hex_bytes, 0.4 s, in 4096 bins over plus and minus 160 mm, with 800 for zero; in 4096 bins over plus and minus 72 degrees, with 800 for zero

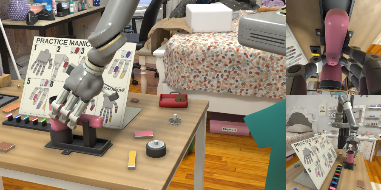R -229 456 1057, -47 86 18, -34 2 -94, 25, tips 0 -27 175, 30 23 176, 0 22 176, -30 32 179. Base. Camera 558, -1 35 94, 100 2 0

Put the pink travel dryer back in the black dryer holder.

80280380680080080001880048F824800CA670E800B31812800C4D724800800800
